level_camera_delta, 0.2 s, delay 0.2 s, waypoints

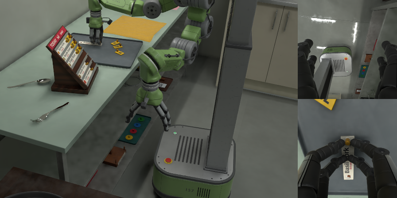R -255 901 1918, 0 100 0, -15 0 -99, 10, tips 18 -12 147, 18 14 147, -18 8 146, -18 -8 146. L 32 837 1105, 0 100 0, -96 0 28, 126, tips 18 74 147, 18 -74 147, -18 -74 147, -18 74 147. Base. Camera 927, 2 56 83, 100 -4 0

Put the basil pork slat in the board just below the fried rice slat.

R499500501500498500490t500510496i500484494m500487494r500514494 L500500500500502500500 B500500500
